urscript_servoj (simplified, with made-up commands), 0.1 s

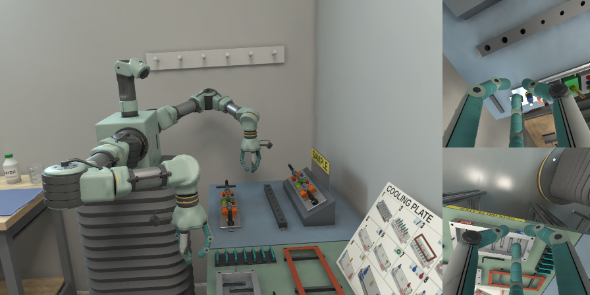R joints 72 101 -76 132 -122 103 108, 259 -462 985, 0 0 -100, 31 95 0, 30, tips 0 -22 147, 20 12 147, -20 12 147. L joints 109 44 -118 102 -105 86 -55, 499 257 986, 0 0 -100, 13 -99 0, 23, tips 0 19 146, 16 -10 146, -17 -10 147. Torso joints 400. Base. Camera 347 -1332 1502, 1 97 -25, 100 -2 -6
right: servoj([1.2614, 1.7645, -1.3204, 2.3077, -2.1278, 1.7938, 1.8776])
right: rq_move(202)
right: set_thumb([0.000, -0.022, 0.147])
right: set_index([0.020, 0.012, 0.147])
right: set_middle([-0.020, 0.012, 0.147])
left: servoj([1.8986, 0.7743, -2.0664, 1.7817, -1.8275, 1.5024, -0.9560])
left: rq_move(215)
left: set_thumb([0.000, 0.019, 0.146])
left: set_index([0.016, -0.010, 0.146])
left: set_middle([-0.017, -0.010, 0.147])
set_torso([0.400])
set_base([0.000, 0.000, 0.0000])

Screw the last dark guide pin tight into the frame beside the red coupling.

right: set_middle([-0.019, 0.012, 0.147])
left: servoj([1.9001, 0.7764, -2.0692, 1.7783, -1.8301, 1.5031, -0.9593])
left: set_thumb([0.000, 0.020, 0.146])
set_base([0.000, 0.000, -0.0002])
